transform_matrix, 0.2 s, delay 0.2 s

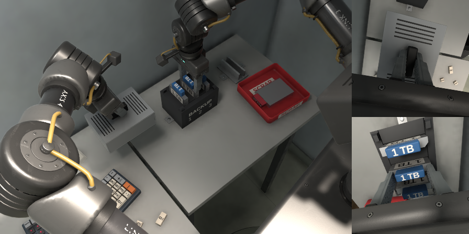R 564 -168 132, 0 1 -100, 99 -15 0, 57. L 582 79 232, -5 -33 -94, -99 15 0, 15. Camera 102 324 968, 40 -37 -84, -72 -69 -5
right matrix: 0.152 0.988 0.003 0.564 0.988 -0.152 0.009 -0.168 0.009 0.002 -1.000 0.132; gripper: 0.057
left matrix: -0.142 -0.988 -0.053 0.582 -0.930 0.151 -0.335 0.079 0.339 0.002 -0.941 0.232; gripper: 0.015

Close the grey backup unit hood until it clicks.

right matrix: 0.152 0.988 0.003 0.563 0.988 -0.152 0.009 -0.172 0.010 0.002 -1.000 0.149; gripper: 0.072
left matrix: -0.142 -0.989 -0.053 0.580 -0.930 0.151 -0.335 0.062 0.339 0.002 -0.941 0.232; gripper: 0.000
